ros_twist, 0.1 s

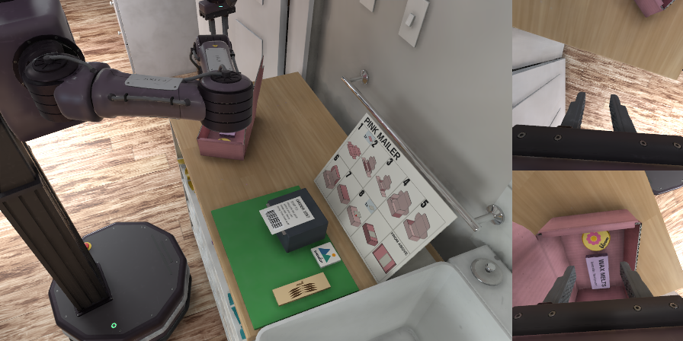R 450 -86 105, 17 19 -97, -74 67 0, 63. L 618 235 178, -2 -5 -100, -100 -3 2, 34. Base. Camera 68 -918 885, 35 58 -74, 86 -52 0

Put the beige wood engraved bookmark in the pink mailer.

right_twist: {linear: {x: -0.199, y: -0.183, z: 0.015}, angular: {x: -0.25, y: 0.23, z: -0.15}}
right_gripper: {position: 0.063}
left_twist: {linear: {x: 0.000, y: 0.000, z: 0.000}, angular: {x: 0.00, y: 0.00, z: 0.00}}
left_gripper: {position: 0.034}
cmd_vel: {linear: {x: 0.000, y: 0.000}, angular: {z: 0.00}}
